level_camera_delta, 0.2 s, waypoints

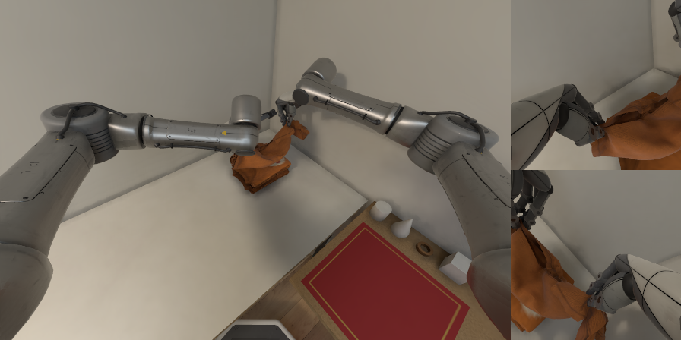R 123 427 670, 13 99 11, -71 2 71, 0, tips 17 41 135, 26 55 136, 7 57 136, -11 52 130. L -57 460 552, 8 99 7, 59 0 -81, 0, tips 17 -40 135, 25 -55 136, 7 -57 136, -11 -52 131. Base. Head 0 46. Camera 641, 0 72 69, 100 0 0

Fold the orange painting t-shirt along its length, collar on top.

R496495497500500500500t502520492i496489496m499494497r500500500 L490485493500500500499t502482493i497510496m500506497r500500500 B500500500
